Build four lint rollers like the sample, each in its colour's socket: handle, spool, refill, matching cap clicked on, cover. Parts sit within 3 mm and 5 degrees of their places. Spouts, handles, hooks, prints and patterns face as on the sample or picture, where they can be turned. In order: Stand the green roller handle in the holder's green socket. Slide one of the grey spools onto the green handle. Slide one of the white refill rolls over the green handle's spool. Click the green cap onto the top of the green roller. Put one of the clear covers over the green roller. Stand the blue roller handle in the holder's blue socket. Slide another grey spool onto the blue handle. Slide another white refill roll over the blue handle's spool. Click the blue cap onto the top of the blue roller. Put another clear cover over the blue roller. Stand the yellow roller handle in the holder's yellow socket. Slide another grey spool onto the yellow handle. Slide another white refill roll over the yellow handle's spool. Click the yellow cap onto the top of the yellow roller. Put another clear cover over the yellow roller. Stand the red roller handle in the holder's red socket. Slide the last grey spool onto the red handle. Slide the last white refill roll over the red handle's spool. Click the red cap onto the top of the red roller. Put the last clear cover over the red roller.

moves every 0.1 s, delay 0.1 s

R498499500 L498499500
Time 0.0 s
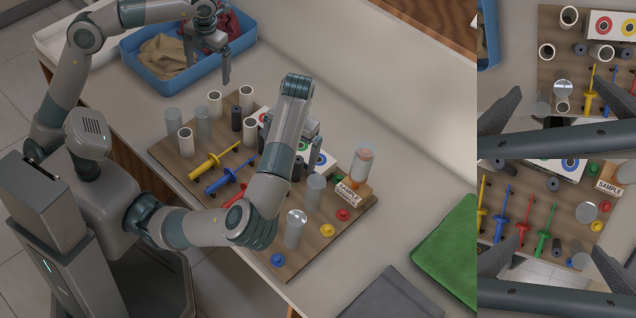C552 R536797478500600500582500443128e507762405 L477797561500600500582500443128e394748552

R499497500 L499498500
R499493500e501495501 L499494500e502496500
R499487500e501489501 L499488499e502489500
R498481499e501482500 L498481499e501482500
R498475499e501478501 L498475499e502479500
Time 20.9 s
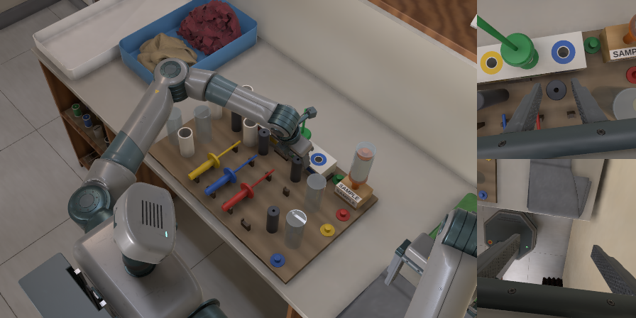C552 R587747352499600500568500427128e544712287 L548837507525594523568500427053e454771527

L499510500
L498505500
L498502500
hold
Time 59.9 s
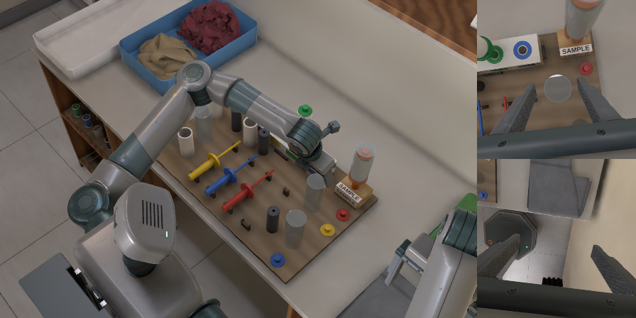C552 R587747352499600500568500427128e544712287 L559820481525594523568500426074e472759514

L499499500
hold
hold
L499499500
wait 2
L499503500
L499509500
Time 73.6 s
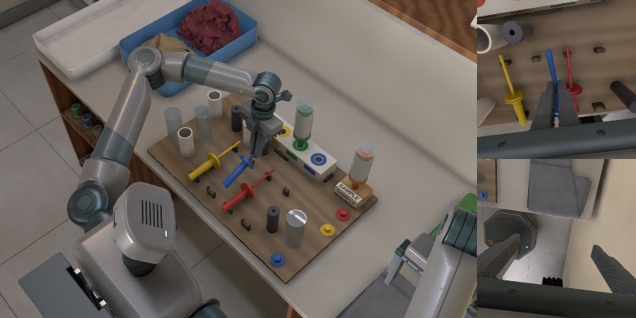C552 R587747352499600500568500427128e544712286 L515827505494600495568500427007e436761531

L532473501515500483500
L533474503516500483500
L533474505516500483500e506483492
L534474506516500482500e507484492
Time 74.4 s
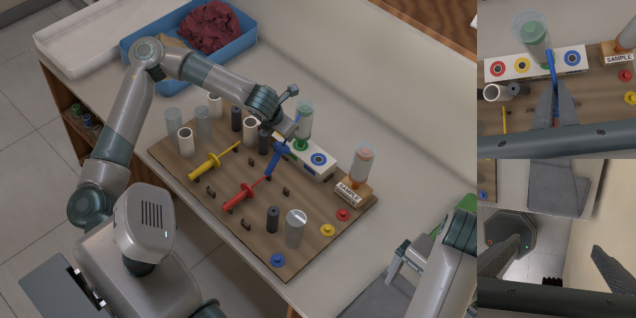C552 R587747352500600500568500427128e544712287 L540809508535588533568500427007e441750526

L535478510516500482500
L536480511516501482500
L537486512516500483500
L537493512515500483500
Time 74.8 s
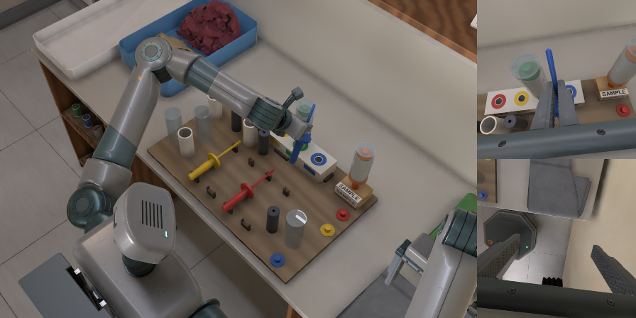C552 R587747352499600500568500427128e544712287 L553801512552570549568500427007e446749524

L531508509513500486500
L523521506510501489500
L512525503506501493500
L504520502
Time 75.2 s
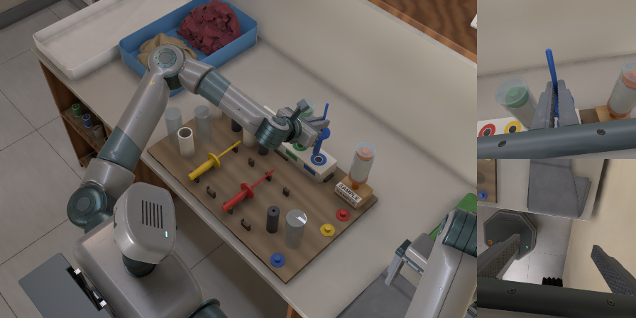C552 R587747352499600500568500427128e544712287 L565803516563551559568500427007e453755523

L499511501
L498505500
hold
hold
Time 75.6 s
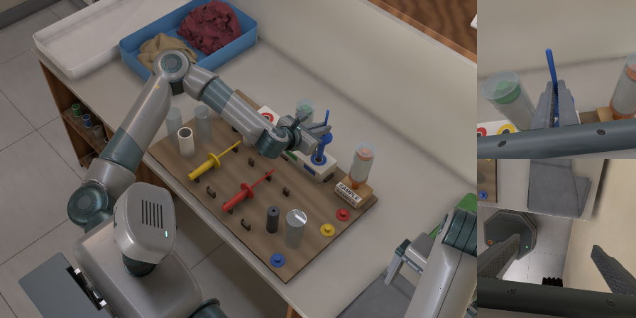C552 R587747352500600500568500427128e544712286 L567808516565547560568500426007e455760524

L499504500
L498509501
L498513501
L498513500e503505500
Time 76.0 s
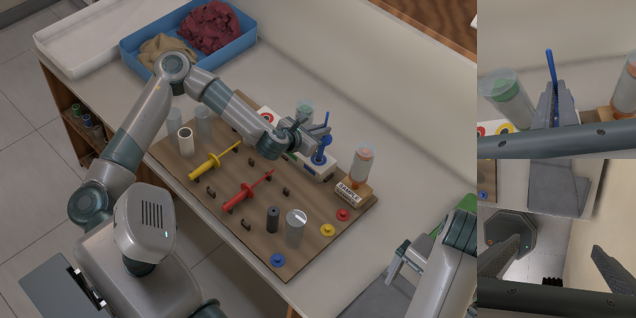C552 R587747352499600500568500427128e544712286 L567811516565547560568500426007e455761524

L499508500e504504499
L499503500e502500499
Le502501499
hold
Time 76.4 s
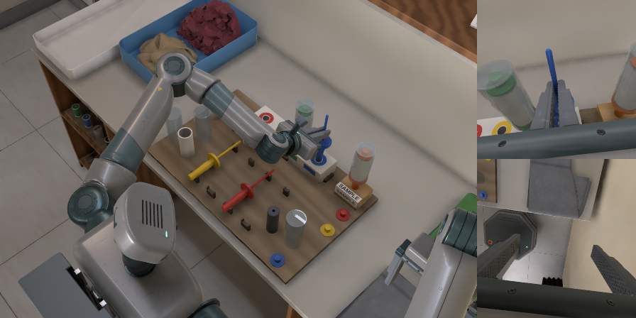C552 R587747352499600500568500427128e544712286 L567814516565547560568500427007e456762524

hold
L498504500
L498509500
L499517500
L499520500
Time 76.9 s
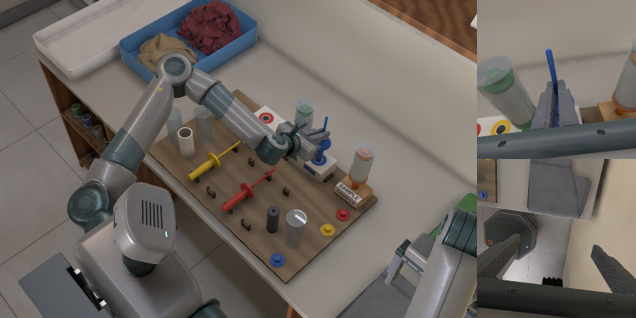C552 R587747352499600500568500427128e544712286 L567816516565548560568500427007e456763524

L499519500
L498514500
hold
hold
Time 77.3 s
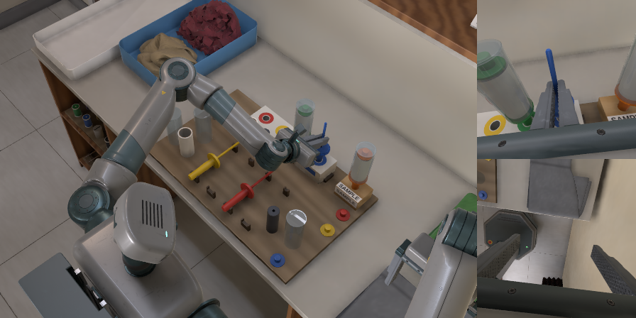C552 R587747352499600500568500427128e544712286 L567822516565547560568500426007e457767525

hold
hold
L499499500500500500517
hold
hold
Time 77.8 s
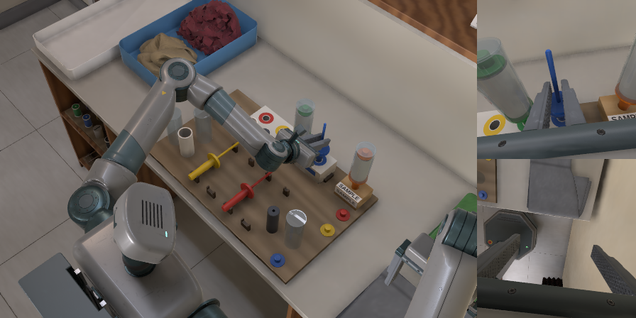C552 R587747352499600500568500427128e544712286 L567823516565547560568500426024e457768525

hold
L496498498
L491497494
L482495488
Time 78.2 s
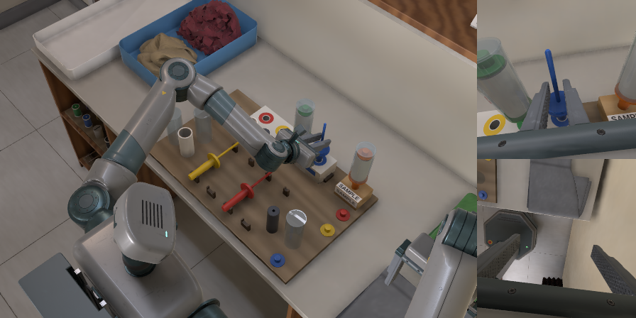C552 R587747352499600500568500427128e544712286 L566823516565547560568500426024e457768525

L472493483
L460493487498500503500
L448496499494499507500
L440499512491499510529
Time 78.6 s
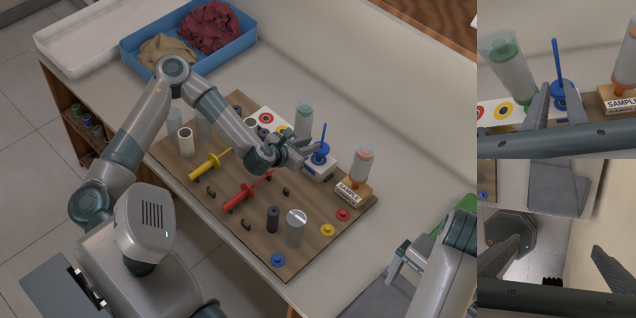C552 R587747352499600500568500427128e544712286 L556821511564549559568501426024e454766526

L437502520488500512500
L437503525487500513500
L439504529487500514500e431490511
L443503534487500514500
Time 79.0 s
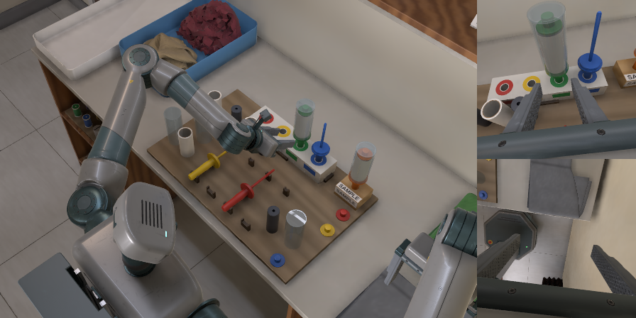C552 R587747352499600500568500427128e544712286 L534822518555566551568500427053e432762532

L447503539487499514500
L452503544487499514500
L457503548488500514500
L462502552488500514500
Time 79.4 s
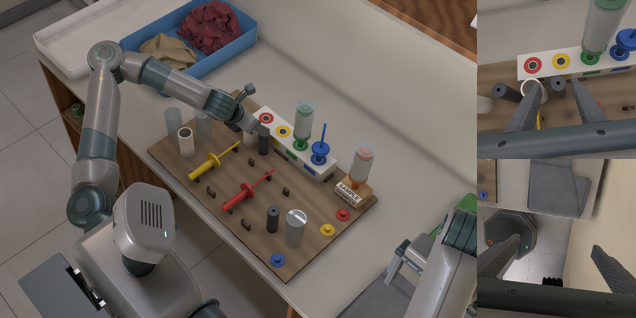C552 R587747352499600500568500427128e544712287 L515823533542582539568500427053e409761534

L466502554488500514500e481501499
L470503552489499512500
L475504547492500509500
L481506535496500505500
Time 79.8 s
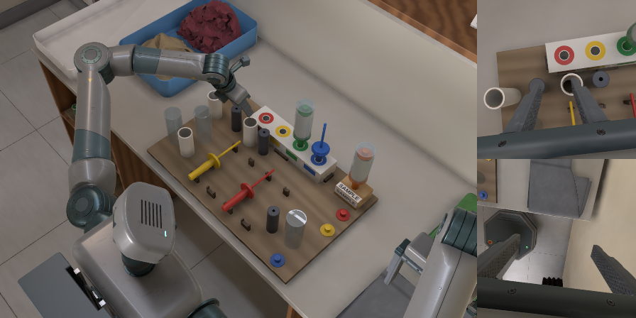C552 R587747352500600500568500427128e544712287 L503825552528592526568500427053e400762534

L488509521
L494508510500499501500
L498505503
hold
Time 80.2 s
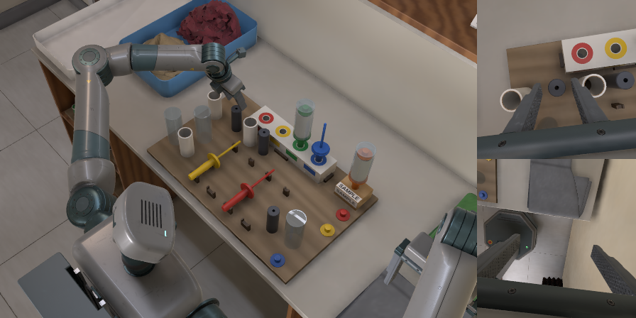C552 R587747352500600500568500427128e544712287 L499828559525594523568500427053e398764534

hold
hold
hold
L499504500500501500500
L500510501
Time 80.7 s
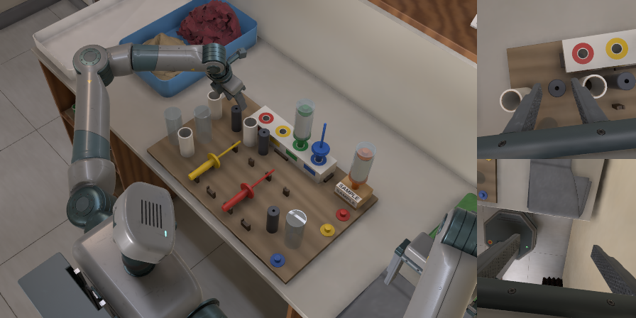C552 R587747352500600500568500427128e544712287 L500828559525594524569500427053e398765534

L500520501
L500526501
L499527500
L499523500e500506501
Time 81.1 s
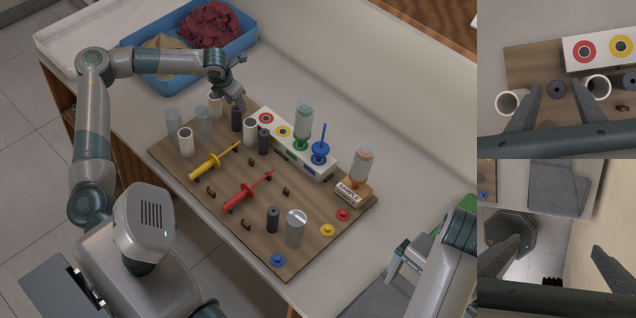C552 R587747352500600500568500427128e544712287 L500834560525594523568500427053e398767535

L499516499e501504501
L499510499
L499505499
hold
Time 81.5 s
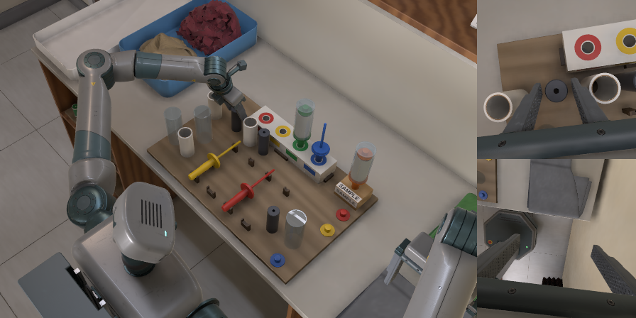C552 R587747352500600500568500427128e544712286 L500841560525594523568500427053e398769535

hold
L500499499500500500478
hold
hold
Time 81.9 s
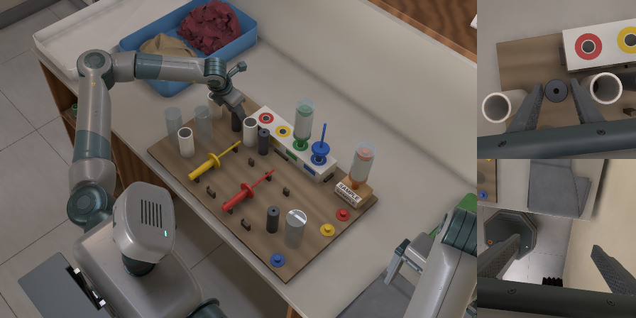C552 R587747352500600500568500427128e544712286 L500842560525594523568500427035e398770535

L499499500
L499498500
L499492500
L499483499
L499468499
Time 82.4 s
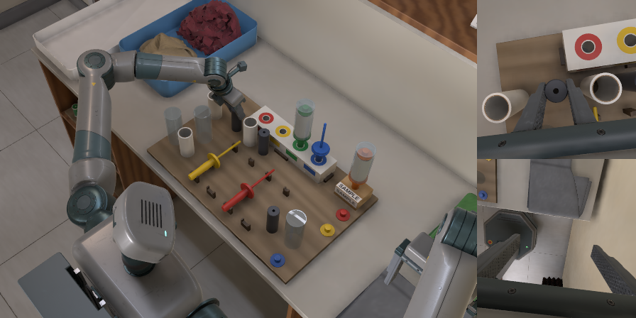C552 R587747352500600500568500427128e544712286 L500841560525594523568500427035e399769535

L500454498
L502442497e504476495
L504437496e507472494
L506435495e511471493
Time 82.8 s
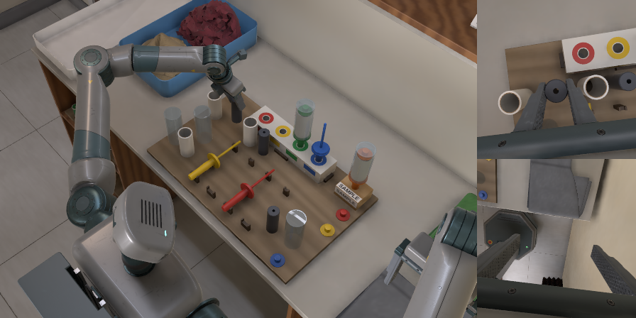C552 R587747352500600500568500427128e544712286 L500827560525594523568500426035e398764534

L509434493e514472493
L512435490e519471492
L516437487e524470491
L521440484e528469489
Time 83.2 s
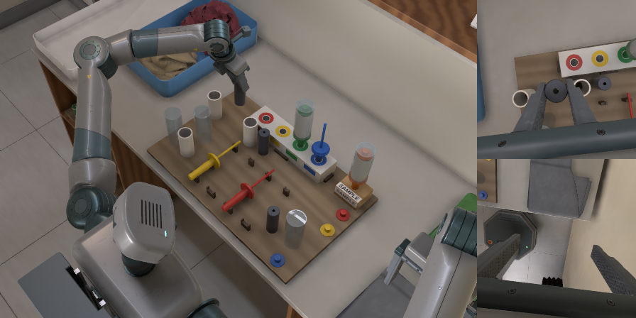C552 R587747352500600500568500427128e544712287 L503804558525594523568500426035e403754532

L526444481e533469487
L533450476e539470486
L539458471e543473484
L545469467e548477483
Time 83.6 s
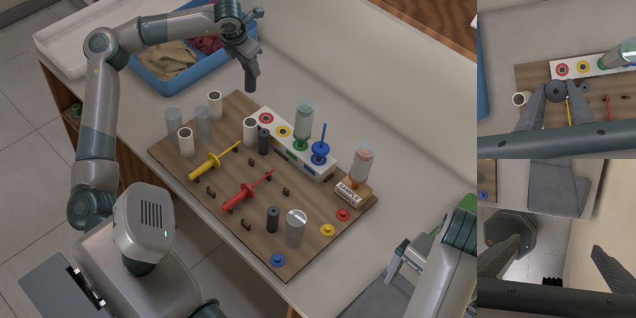C552 R587747352500600500568500427128e544712287 L512783551525594523568500426035e414742527

L549479465e550482482
L552489464e551487482
L552497463e551491482
L552501463e551494480
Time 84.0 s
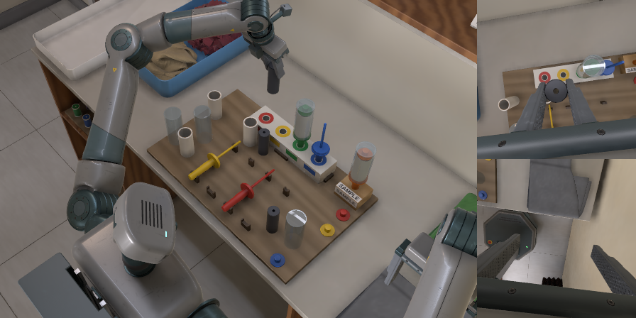C552 R587747352500600500568500427128e544712287 L530775539524594523568501427035e432735521

L552502463e552497478
L552503463e553498475
L552503463
L546505467
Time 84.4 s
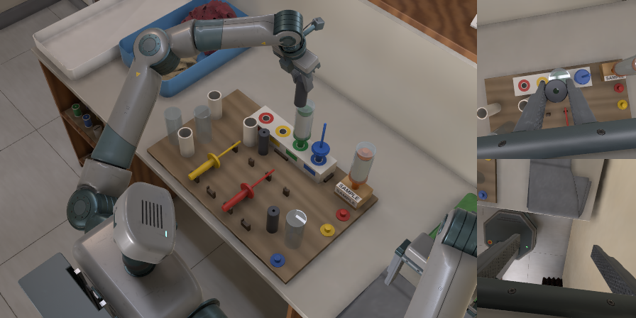C552 R587747352500600500568500427128e544712286 L550776526524594523568501427035e450733513

L538508473
L523511483
L511511492
L502507498
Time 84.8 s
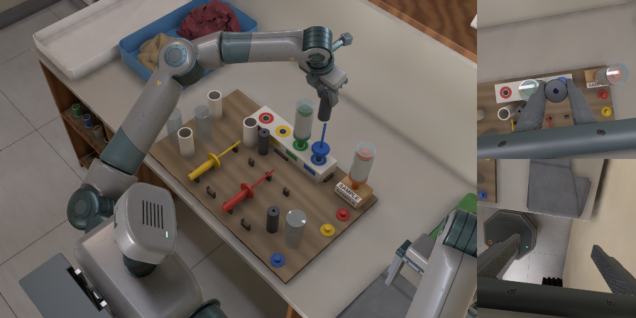C552 R588748352499600500568500427128e544712286 L565779516524594524568501427035e465734505

L499503499
hold
hold
hold
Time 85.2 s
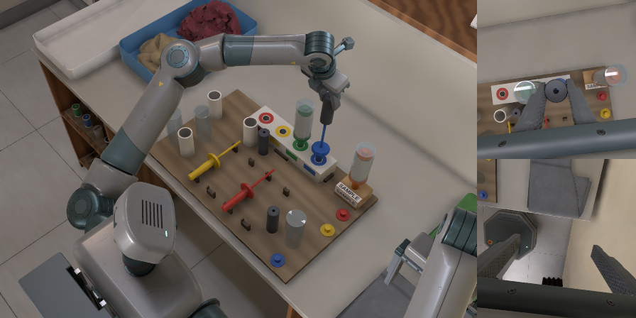C552 R587747352500600500568500427128e544712286 L566781515525594523568500427035e465734506

L498501501
L498503501
L498504502
L498505501
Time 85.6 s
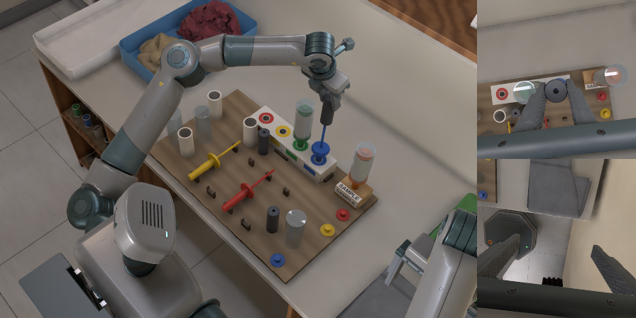C552 R587747352499600500568500427128e544712286 L566781515525594523568500427035e465735506

L498508501
L498510500
L498510500
L498509500
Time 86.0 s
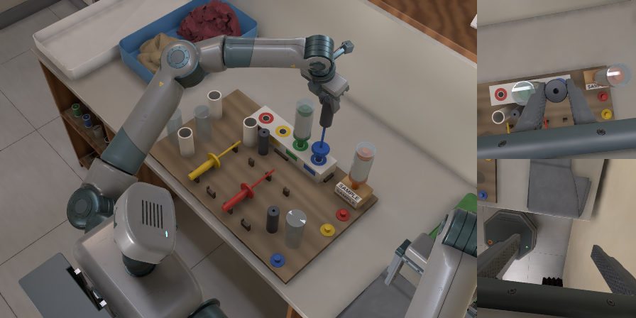C552 R587747352499600500568500427128e544712286 L566784515525594523568500427035e465736507

hold
L499502500
hold
hold
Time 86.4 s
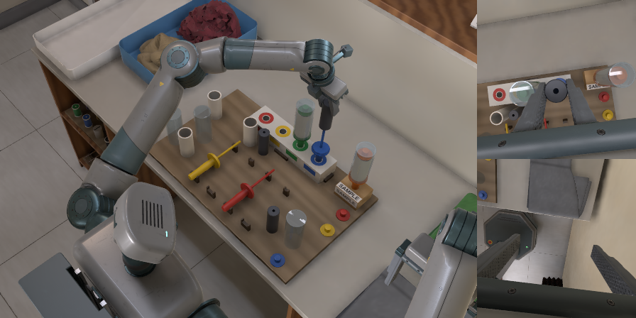C552 R587747352499600500568500427128e544712286 L566787516525594523568500427035e465737508

L498499500
hold
hold
L498499501
L497499501
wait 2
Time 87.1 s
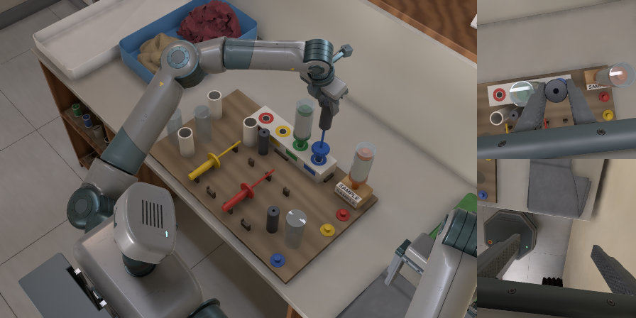C552 R587747352499600500568500427128e544712286 L566787516525594523568500427035e465737508

hold
L498503500
L498510500
L498522500
L499532500
